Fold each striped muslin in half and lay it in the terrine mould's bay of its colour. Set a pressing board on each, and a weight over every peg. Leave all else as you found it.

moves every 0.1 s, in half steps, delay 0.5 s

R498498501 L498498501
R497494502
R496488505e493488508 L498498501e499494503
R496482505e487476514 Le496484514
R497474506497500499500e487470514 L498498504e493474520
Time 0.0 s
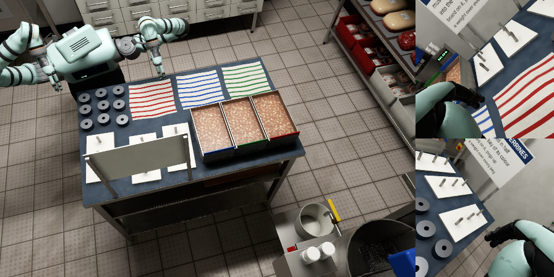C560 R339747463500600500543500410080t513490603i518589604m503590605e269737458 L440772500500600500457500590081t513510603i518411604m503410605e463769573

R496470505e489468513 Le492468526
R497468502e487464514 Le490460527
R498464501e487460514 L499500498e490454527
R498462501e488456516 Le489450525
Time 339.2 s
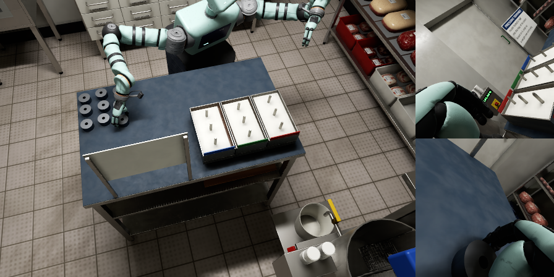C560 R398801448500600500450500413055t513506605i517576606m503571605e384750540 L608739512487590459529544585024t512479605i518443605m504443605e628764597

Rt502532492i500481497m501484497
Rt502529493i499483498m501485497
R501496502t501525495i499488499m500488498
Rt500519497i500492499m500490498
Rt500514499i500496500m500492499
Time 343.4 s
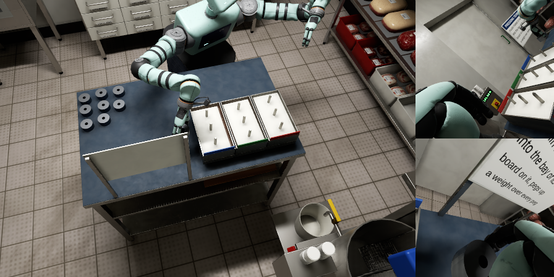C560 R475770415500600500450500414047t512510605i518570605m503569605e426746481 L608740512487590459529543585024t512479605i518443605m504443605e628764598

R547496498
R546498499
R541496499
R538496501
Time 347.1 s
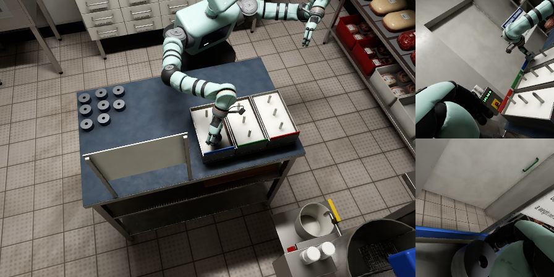C560 R507776410499600500449500414047t512510605i517570605m503569605e459749473 L608740512487590459529544585024t512479605i518443605m504443605e628764598

R499504505
R499504505t503531492
R499502503
R499502503
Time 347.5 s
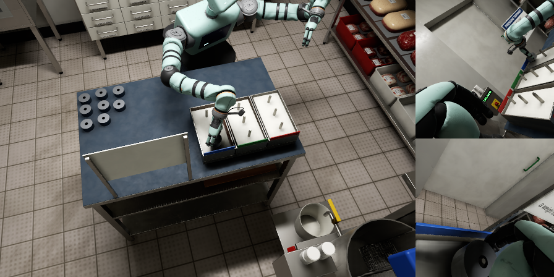C560 R507779410499600500449500414047t512510605i517570605m503569605e458750473 L608740512487590459529544585024t512479605i518443605m504443605e628764598

R498504504
R498504504
R498504504
R499502505
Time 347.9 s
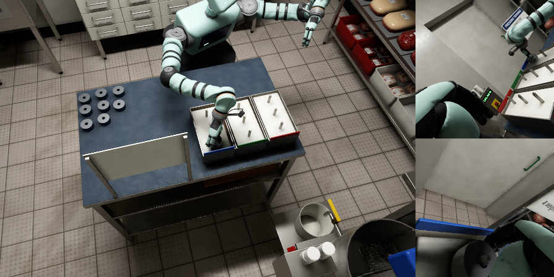C560 R507781410499600500449500414047t513510605i517570605m503569605e458751473 L608740512487590459529544585024t512479605i518443605m504443605e628764598

R498494504
hold
R499494503
hold
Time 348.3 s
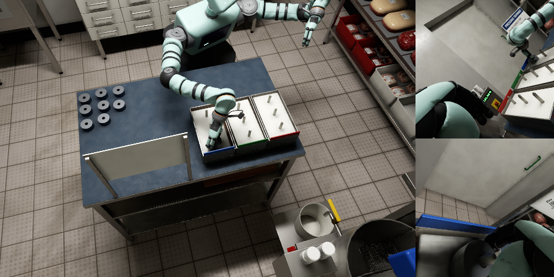C560 R507783410499600500449499414047t513509605i517570605m503569605e457752472 L608740512487590459529544585024t512479605i518443605m504443605e628764598

hold
hold
R498496504
R499500503t500524496i499487499m501489498
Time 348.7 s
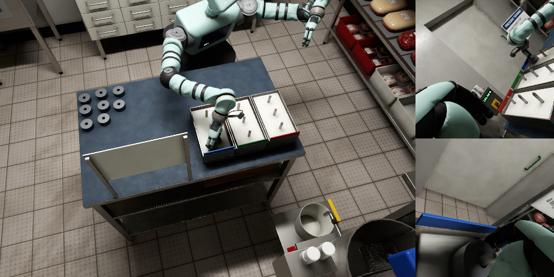C560 R507783410499600500449500414047t514509605i517570605m503569605e457752472 L608740512487590459529543585024t512479605i518443605m504443605e628764598

Rt500508500i500496500m500496500
Rt500499500i500501500m500501500
Rt500499500i500501500m500501500
Rt500499500i500502500m500502500
Rt500499500i500502500m500502500
Rt500495499i500506500m500506500
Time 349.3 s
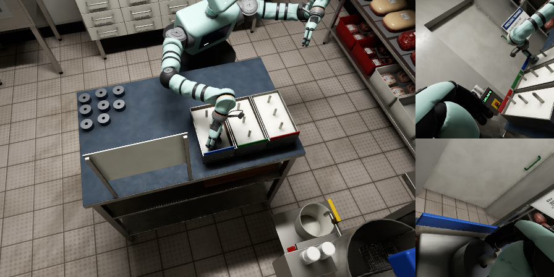C560 R507783410499600500449499414048t513509605i517570605m503569605e457752472 L608739512487590458529544585024t512479605i518443605m504443605e628764598

Rt500492500i500508500m500508500
Rt500495500i500504500m500505500
Ri500500499
Rt500501500i500498500
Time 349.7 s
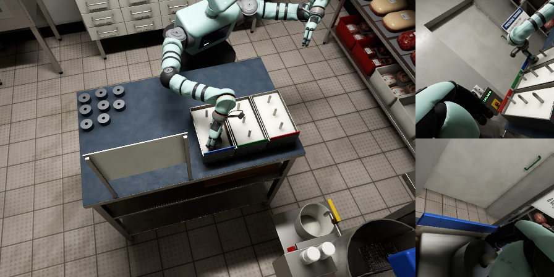C560 R507783410499600500449500414053t513506605i518573605m503571605e457752472 L608740512487590459529544585024t512479605i518443605m504443605e628764598

hold
hold
hold
hold
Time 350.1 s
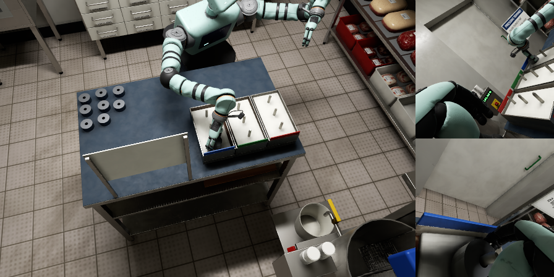C560 R507783410499600500449500414064t513501604i518577605m503578605e457752472 L608740512487590459529544585024t512479605i518443605m504443605e628764598

R498498501
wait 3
R498492504
R498486504
R498476504
R499470503
R499462503
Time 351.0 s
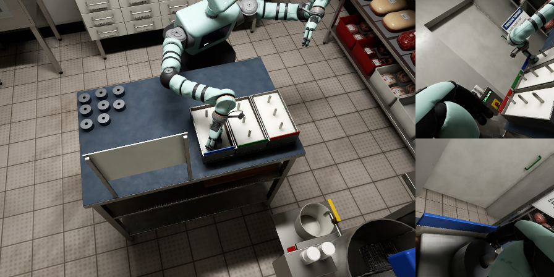C560 R507784410499600500449500414064t513501604i518577606m503578605e457753472 L608740512487590459529544585024t512479605i518443605m504443605e628764598

R497458502
R486460504
R472464504i500501500
R452470505499502498500
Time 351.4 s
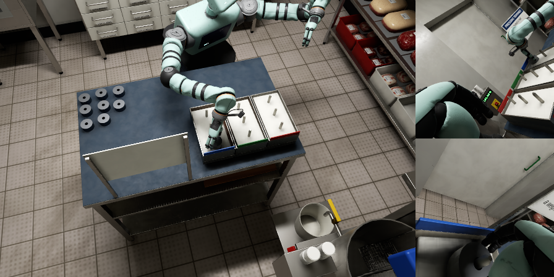C560 R507779410499600500449500414064t513501604i518577606m503578605e458751473 L608740512487590458529544585024t512479605i518443605m504443605e628764598

R434478506t500499500m500501500
R421488506500504500500
R413494509500504500500i500501500
R409500511500504500500
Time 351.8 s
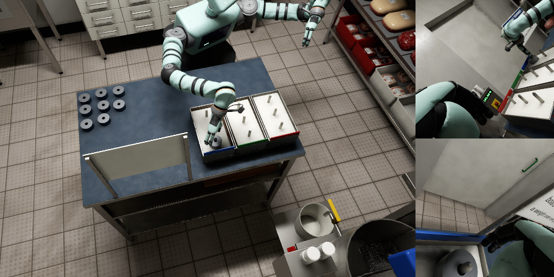C560 R504771410499600500449500414064t513501604i518578606m503578605e457747474 L608740512487590458529544585024t512479605i518443605m504443605e628764598

R409504511500506500500
R410506512500506500500
R410508515500506500500
R409508513
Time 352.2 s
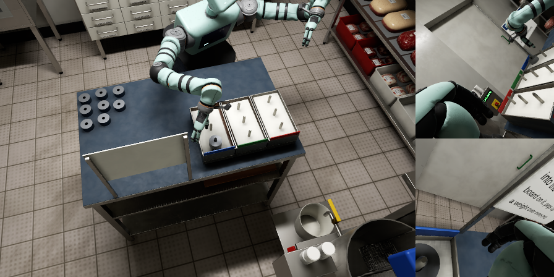C560 R490769410500600499447499415066t513500604i518578606m503579605e447746475 L608739512487590458529544585024t512479605i518443605m504443605e628764598

R410508512503504501500
R411508514503506501500
R411508514500506500500t500499500m500501500
R411508514500506500500
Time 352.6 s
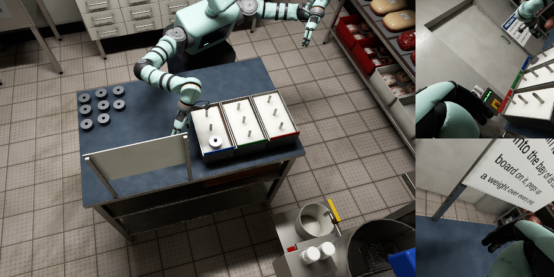C560 R468771413500600499443499418066t513500604i518579606m503579605e425747481 L608740512487590458529544585024t512479605i518443605m504443605e628764598

R411508514
R411508517500504500500
R413510522500506500500i500501500
R415510526
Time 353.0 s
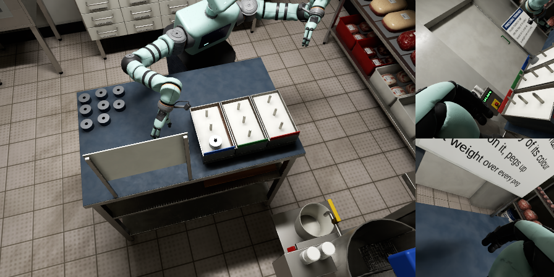C560 R450773415500600499441500419066t513500604i518579606m503579605e415747487 L608739512487590459529544585024t512479605i518443605m504443605e628764598

R414510527500502500500
R413510529500504500500
R414510531e472498548
R417510532499502503500
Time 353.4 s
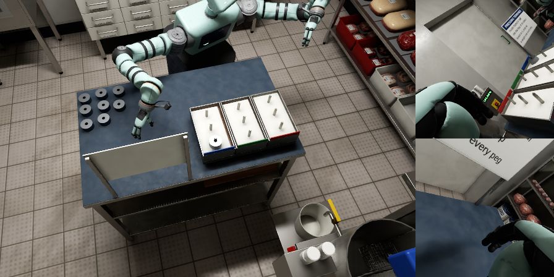C560 R428777419501600499437500422068t513499604i518579606m503579605e401746501 L607739512487590459529544585024t512479605i518443605m504443605e628764597

R417510532499504503500
R416510530500504500500
R414510531m500501500
R415510533500502500500e485508534
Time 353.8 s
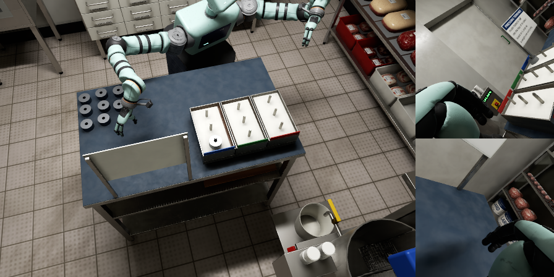C560 R411779424500600500436500423068t513499604i518580606m503579605e395744510 L607739512487590459529544585024t512479605i518443605m504443605e628764597

R417510532500504500500
R417512529500504500500
R417512529t500499500i500501500
R425516527499502503500
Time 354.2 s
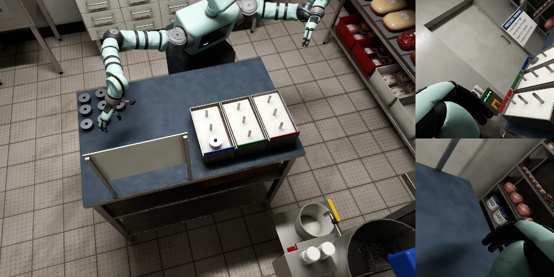C560 R389783432500600499434500425068t513499604i518580606m503580605e389743524 L608739512487590459529544585024t512479605i518443605m504443605e628764597

R435520524e493514511
R448524518500502500500e494516506
R464530514t500501500i500499500e497512502
R475532510
